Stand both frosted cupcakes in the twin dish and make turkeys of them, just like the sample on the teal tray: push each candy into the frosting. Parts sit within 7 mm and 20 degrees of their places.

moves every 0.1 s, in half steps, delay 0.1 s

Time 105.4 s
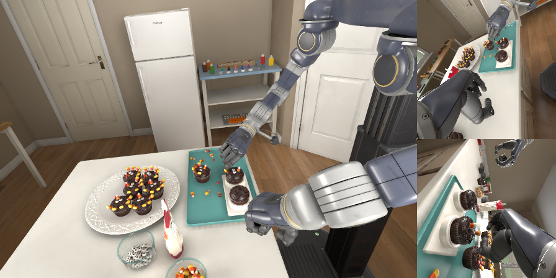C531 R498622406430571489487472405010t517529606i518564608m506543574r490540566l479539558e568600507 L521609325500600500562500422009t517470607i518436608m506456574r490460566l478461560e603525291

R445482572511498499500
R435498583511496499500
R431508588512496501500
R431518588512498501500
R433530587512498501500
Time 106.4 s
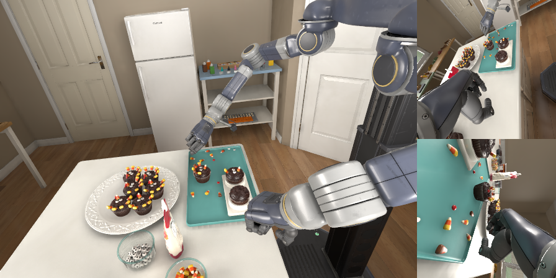C531 R465636446430572500491492401010t517529606i518564608m506543574r490540566l479539559e544562524 L521609325500600500562500422009t517470607i518436608m506456574r490460566l478461560e603525291

R495538512
R502522504
R504510500
hold
hold
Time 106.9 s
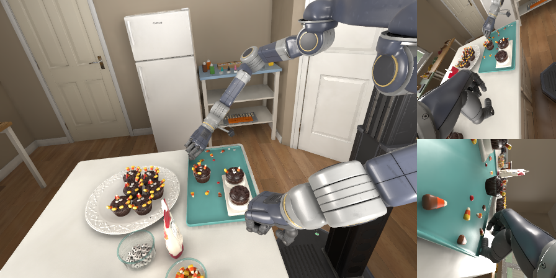C531 R464642447430571501491492401010t517529606i518564608m506543574r490540566l479539559e544565523 L521609325500600500562500422009t517470607i518436608m506456574r490460566l478461560e603525291

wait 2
R503508496t500505500i501494500
R502516495
R501512497
Rt500502500i500494499
R503500501t500501500i500494500
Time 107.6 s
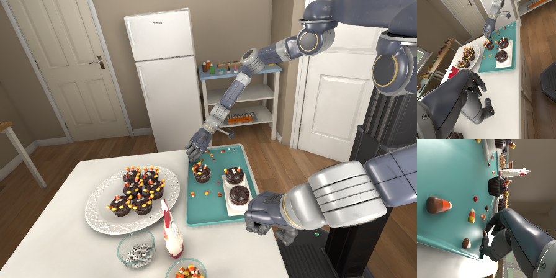C531 R464644447430572501491492401002t517534607i519559608m506543574r490540566l479539559e544567521 L521609325500600500562500422009t517470607i518436608m506456574r490460566l478461560e603525291

Rt500502500
Rt501500498i501499498m500500499
Rt501501498m500500497r500500497l500500498
R501498502
R501494502t500503499i500497499m500500497r500500497l501500497
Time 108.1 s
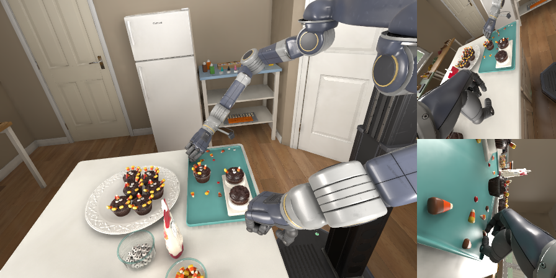C531 R464644447430572501491492401002t518533606i519557607m506543572r490540564l478539558e544567522 L521609325500600500562500422009t517470607i518436608m506456574r490460566l478461560e603525291

R503488501m500500497r500501498
R503484501
R503486501
hold
hold
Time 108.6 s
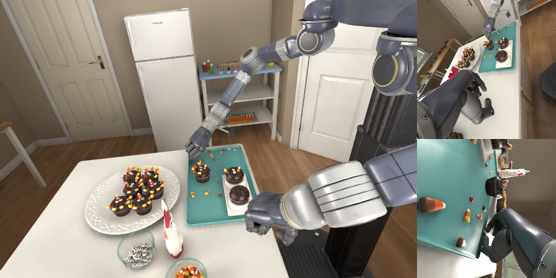C531 R464642447430571501491492401001t518534606i519556608m506543569r490541562l479540556e544565522 L521609325500600500562500422009t517470607i518436608m506456574r490460566l478461560e603525291

Rm500500499r500500499l500501499
R502496499
R504482495499500498500
R511466490499500494500
R521454475498498483500
R532448458498496474500
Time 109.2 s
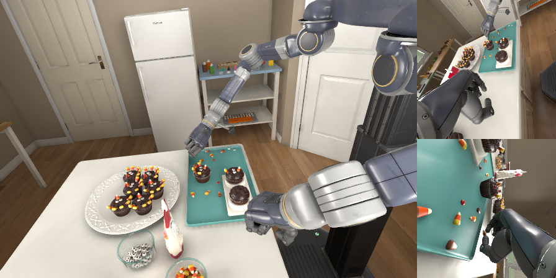C531 R466636444435576499491492401001t518534606i518556608m506543568r490541561l479540555e540556522 L521609325500600500562500422009t517470607i518436608m506456574r490460566l478461560e603525291

R542446442496496466500
R552450430495494460500
R556456426495494455500
R553462425495496455500e457370353
R549468429495498460500e480430397
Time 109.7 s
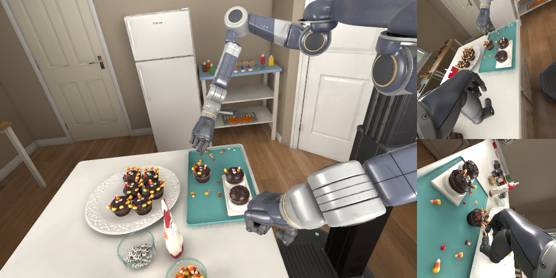C531 R480624425466594493493491401001t518534606i518556608m506543568r490541561l479540555e524517495 L521609325500600500562500422009t517470607i518436608m506456574r490460566l478461560e603525291

R548478437497496463500e490468433
R549484438496496462500e490486442
R554488431497496456500e487500441
R556492421498496454500e485514440
R558498418498496454500e482530444
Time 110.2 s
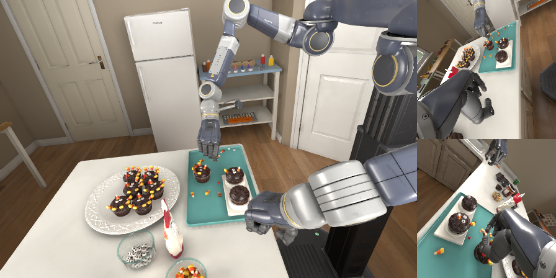C531 R496620406504599491494491401001t518534606i518556608m506543568r490541561l479540555e521514478 L521609325500600500562500422009t517470607i518436608m506456574r490460566l478461560e603525291

R557502418498496454500e481546451
R556508421498496454500e480564458
R552516427496496454500e481580460
R544522434498496458500e487586457
R531530448499496467500e492588459
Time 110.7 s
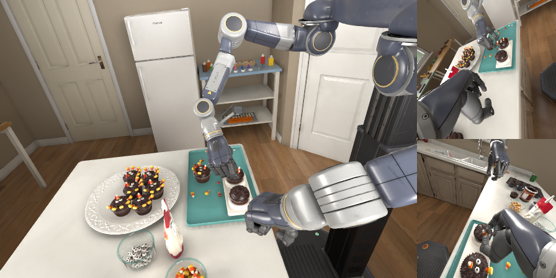C531 R511624384545589491496493400001t518534606i518556608m506543568r490541561l479540555e516531465 L521609325500600500562500422009t517470607i518436608m506456574r490460566l478461560e603525291

R518536466500498478500e499580471 Le497504499
R506532481499500489500e502562486
R499524494498500496500e503542492
R498514501e502528499
R502504504e501514506
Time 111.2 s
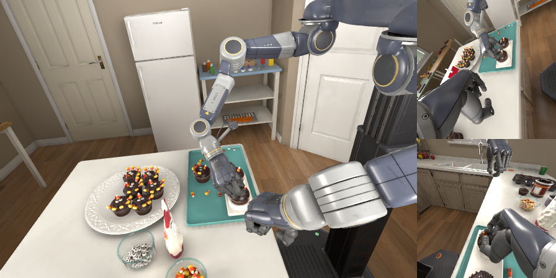C531 R513631379555583492496493400001t518534606i518556608m506543568r490541561l479540555e516546462 L521609325500600500562500422009t517470607i518436608m506456574r490460566l478461560e603525291

R502496504e500504504
Re500500500
hold
hold
hold
Re500512504
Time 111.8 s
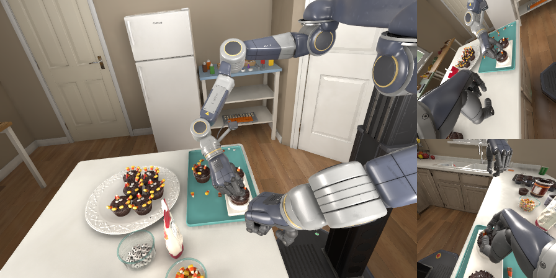C531 R513631379555583492496493400001t518534606i518556608m506543568r490541561l479540555e516546462 L521609325500600500562500422009t517470607i518436608m506456574r490460566l478461560e603526291

Re501524515
Re503536523
Re505538522
Re506538520
Re507538519
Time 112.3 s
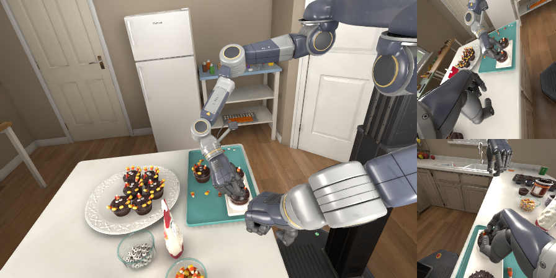C531 R513631379555583492496493400001t518534606i518556608m506543568r490541561l479540555e517554468 L521609325500600500562500422009t517470607i518436608m506456574r490460566l478461560e603526291

Rt499502499e509542513
Rt499501500i500498500e509534509 L501482502
Rt500499500i500501500 L502464504
Rt501498500i500502500 L504436503
Rt501497500i500504500 L504410503e523480509
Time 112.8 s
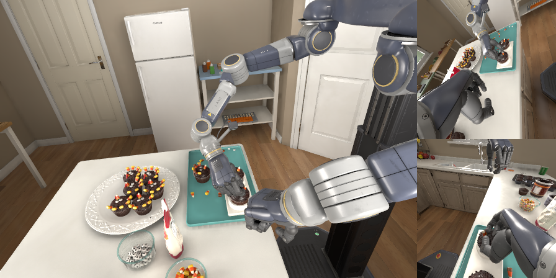C531 R513631379555583492496493400002t517533607i518557608m506543568r490541561l479540555e518560471 L521604325500600501562500422009t517470607i518436608m506456574r490460566l478461560e605521292

R503486505t500495500i499507500m500500501r500500501 L502402504e529506503
R505472509t500498500m500500502r500500502l500500502 L504406503e522516500
R504458525502502504500i499504499m500500504l500499503 L503426501e511510499
R506452546501506506500m500500504r500500502l500498503 L501450502498500501500e505512497
R505450574501510511500m500500502r500500502l500499503 L502472504e496512497
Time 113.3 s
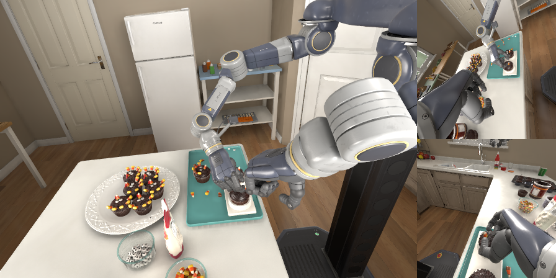C531 R513624383553584492495493400009t518530607i518564608m506543571r490541563l479540557e517554479 L521581325500600500562500422009t517470607i518436608m506456574r490460566l478461560e611523292

R505450597502512512500m500500502r500500502
R505456613503514514500m500500502r500500502e533448616
R504462615504514516500
R505468617504514516500
R504474620505514513500
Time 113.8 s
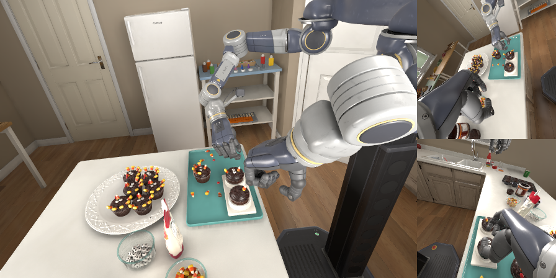C531 R513613410539591488483494402009t518530607i518564608m506543574r490541566l478539560e527538510 L521579325500600500562500422009t517470607i518436608m506456574r490460566l478461560e611523292

R502478621505514513500
R502482621507514514500
R502486621507514514500
R502488621507514514500e595476565
R504490620507514514500
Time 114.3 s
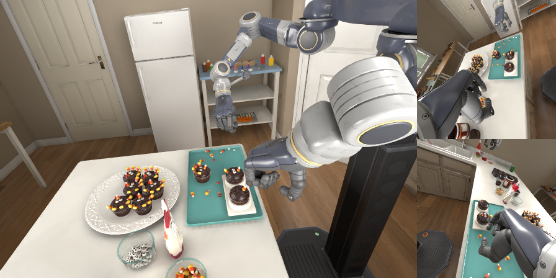C531 R513608442525596488470496405009t518530607i518564608m506543574r490541566l478539560e551528532 L521579325500600500562500422009t517470607i518436608m506456574r490460566l478461560e611523292

R504492620507516514500
R502496621509516513500
R502500621509516513500
R500502617509514513500
R501504614511514512500e577504514
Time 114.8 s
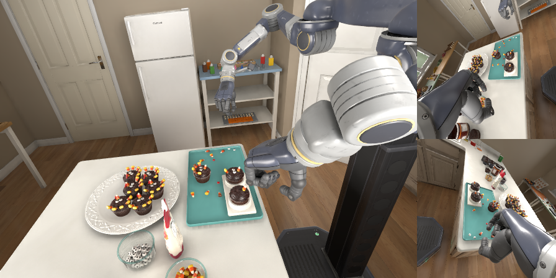C531 R512607475510599492456497410009t518530607i518564608m506543574r490541566l478539560e577525542 L521579325500600500562500422009t517470607i518436608m506456574r490460566l478461560e611523292

R501506601510514511500e560498507
R502506582509512509500
R500504561506510508500
R503504539505506504500
R501502520
